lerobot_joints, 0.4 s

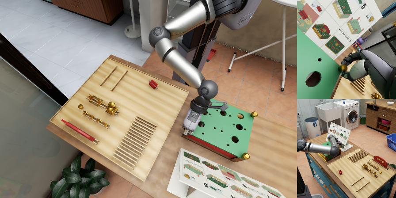R joints 137 110 35 111 37 76 -102, 380 -490 117, 1 1 -100, 45 -89 -1, 15, tips 4 25 103, 20 50 104, 5 56 105, -9 36 47. Torso joints 826. Base. Camera 466 -730 748, -43 23 -88, 51 86 -3
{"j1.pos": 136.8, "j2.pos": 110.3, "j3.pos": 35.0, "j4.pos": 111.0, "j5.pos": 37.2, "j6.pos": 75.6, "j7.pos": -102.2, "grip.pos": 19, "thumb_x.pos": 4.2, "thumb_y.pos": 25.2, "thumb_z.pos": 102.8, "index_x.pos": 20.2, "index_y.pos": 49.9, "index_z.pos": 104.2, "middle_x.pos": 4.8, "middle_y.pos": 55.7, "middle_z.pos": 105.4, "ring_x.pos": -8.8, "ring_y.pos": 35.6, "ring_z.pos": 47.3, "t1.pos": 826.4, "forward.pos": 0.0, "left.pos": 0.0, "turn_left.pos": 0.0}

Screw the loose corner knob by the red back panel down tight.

{"j1.pos": 138.2, "j2.pos": 108.5, "j3.pos": 32.7, "j4.pos": 110.6, "j5.pos": 36.6, "j6.pos": 79.1, "j7.pos": -96.0, "grip.pos": 1, "thumb_x.pos": 21.0, "thumb_y.pos": 53.3, "thumb_z.pos": 90.7, "index_x.pos": 17.6, "index_y.pos": 39.9, "index_z.pos": 100.2, "middle_x.pos": 4.3, "middle_y.pos": 37.6, "middle_z.pos": 97.4, "ring_x.pos": -8.8, "ring_y.pos": 35.7, "ring_z.pos": 47.2, "t1.pos": 826.4, "forward.pos": -0.1, "left.pos": -0.2, "turn_left.pos": 0.0}
